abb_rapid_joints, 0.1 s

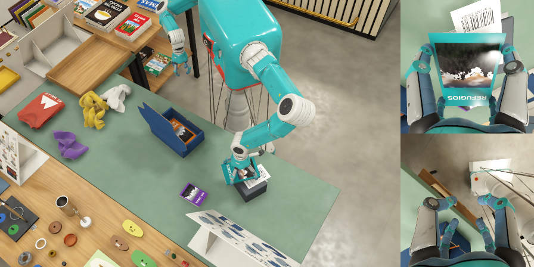R joints 38 42 -62 137 53 -101 -41, 255 -154 136, 3 6 -100, -65 76 3, 53, tips 0 -33 123, 34 0 123, 0 33 123, -33 0 123. L joints -24 110 -25 128 72 -39 -12, 193 497 113, 0 0 -100, -62 78 0, 126, tips 0 76 120, 76 0 121, 0 -76 120, -76 0 121. Torso joints 544. Base. Camera 493 1189 1501, -12 -56 -82, -94 32 -8
T_ROB_R: MoveAbsJ [38.3,41.9,-62.0,137.1,53.3,-101.0,-40.5], vmax, fine, tool0;
T_ROB_R: g_MoveTo 53.2;
T_ROB_R: Set_thumb [0.0,-33.2,123.0];
T_ROB_R: Set_index [33.5,0.0,123.0];
T_ROB_R: Set_middle [0.0,33.4,123.0];
T_ROB_R: Set_ring [-33.5,0.0,123.2];
T_ROB_L: MoveAbsJ [-24.3,109.7,-25.4,128.2,72.1,-38.9,-12.4], vmax, fine, tool0;
T_ROB_L: g_MoveTo 126.1;
T_ROB_L: Set_thumb [0.0,76.2,120.5];
T_ROB_L: Set_index [75.8,0.0,120.6];
T_ROB_L: Set_middle [0.0,-76.2,120.3];
T_ROB_L: Set_ring [-75.5,0.0,121.0];
Set_torso [543.8];
Set_base [0.0,0.0,0.0];

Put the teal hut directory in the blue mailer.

T_ROB_R: MoveAbsJ [38.3,42.0,-61.9,137.1,53.4,-100.9,-40.6], vmax, fine, tool0;
T_ROB_R: g_MoveTo 53.4;
T_ROB_R: Set_thumb [0.0,-33.1,123.0];
T_ROB_R: Set_index [34.3,0.0,122.9];
T_ROB_R: Set_middle [0.0,33.4,122.9];
T_ROB_R: Set_ring [-33.4,0.0,123.2];
T_ROB_L: MoveAbsJ [-15.0,96.0,-23.9,133.4,65.8,-58.2,-15.0], vmax, fine, tool0;
T_ROB_L: g_MoveTo 124.2;
T_ROB_L: Set_thumb [0.0,52.3,126.4];
T_ROB_L: Set_index [38.4,1.0,126.6];
T_ROB_L: Set_middle [-2.0,-38.2,126.3];
T_ROB_L: Set_ring [-34.6,1.0,127.0];
